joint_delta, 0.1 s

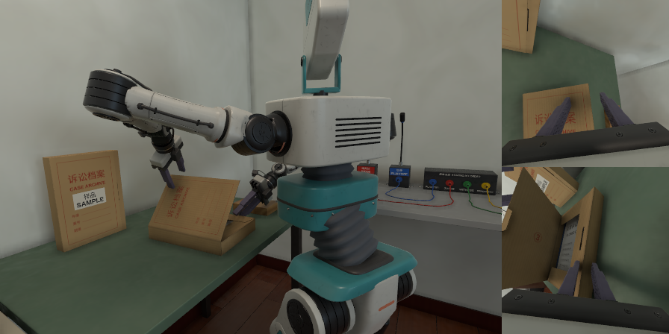R joints 79 26 -110 97 -50 21 10, 397 113 43, -8 83 -56, 33 -51 -80, 29. L joints -10 108 5 120 -80 35 72, 497 317 207, 58 -32 -74, 43 -66 62, 72. Torso joints 327. Base. Camera -534 579 407, 86 -49 -17, -50 -87 -3

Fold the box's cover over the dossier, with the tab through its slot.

R506494489497495496508499 L362565583474513445517500 T499 B500500500
